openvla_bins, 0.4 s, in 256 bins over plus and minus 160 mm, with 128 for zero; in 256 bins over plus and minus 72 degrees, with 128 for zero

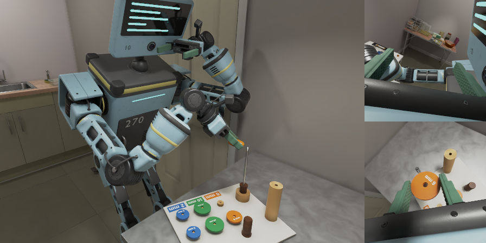R 178 66 733, 71 65 28, 4 36 -93, 50. L -34 -247 788, -59 42 -69, -81 -32 50, 110. Base. Camera 580, -1 -94 -35

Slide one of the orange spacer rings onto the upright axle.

158 127 139 128 127 128 103 128 128 128 128 128 128 255 128 128 128
